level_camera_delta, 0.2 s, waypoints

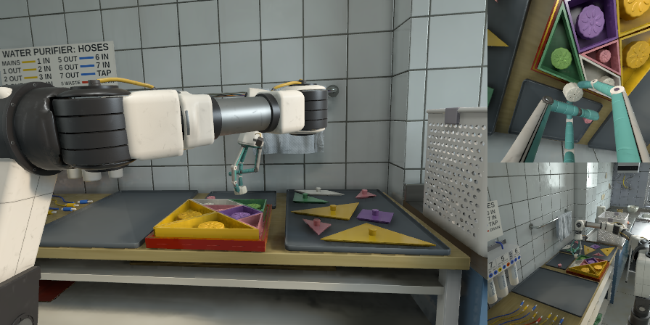R -8 236 989, -17 98 3, -96 -17 21, 60, tips 0 53 155, 24 14 200, -23 16 200. Base. Camera 324, -1 15 99, 100 4 0

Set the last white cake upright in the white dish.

R457500479494424513485t500500500i493499498m507499498 B500500500
